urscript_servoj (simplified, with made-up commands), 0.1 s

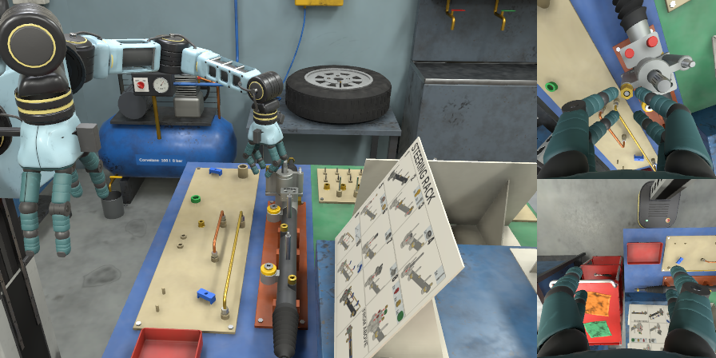R joints 30 120 -4 123 -52 97 116, 308 -361 411, 0 0 -100, 0 100 0, 112, tips 19 -66 131, 19 66 131, -19 66 131, -19 -66 131. L joints 77 54 -85 90 -98 84 9, 513 291 149, 0 0 -100, 90 -44 0, 20, tips 19 18 131, 19 -18 131, -19 -18 131, -19 18 131. Torso joints 865. Base. Camera 594 -893 757, -5 88 -47, 100 6 0
right: servoj([0.5179, 2.1002, -0.0785, 2.1499, -0.9138, 1.6942, 2.0296])
right: rq_move(0)
right: set_thumb([0.019, -0.066, 0.131])
right: set_index([0.019, 0.066, 0.131])
right: set_middle([-0.019, 0.066, 0.131])
right: set_ring([-0.019, -0.066, 0.131])
left: servoj([1.3431, 0.9511, -1.4887, 1.5661, -1.7057, 1.4668, 0.1570])
left: rq_move(209)
left: set_thumb([0.019, 0.018, 0.131])
left: set_index([0.019, -0.018, 0.131])
left: set_middle([-0.019, -0.018, 0.131])
left: set_ring([-0.019, 0.018, 0.131])
set_torso([0.865])
set_base([0.000, 0.000, 0.0000])

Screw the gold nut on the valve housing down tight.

right: servoj([0.5170, 2.1002, -0.0780, 2.1496, -0.9138, 1.6941, 2.0297])
left: servoj([1.3372, 0.9447, -1.4873, 1.5559, -1.7085, 1.4640, 0.2257])
left: rq_move(230)
left: set_thumb([0.019, 0.014, 0.132])
left: set_index([0.019, -0.013, 0.131])
left: set_middle([-0.019, -0.014, 0.132])
left: set_ring([-0.019, 0.014, 0.132])
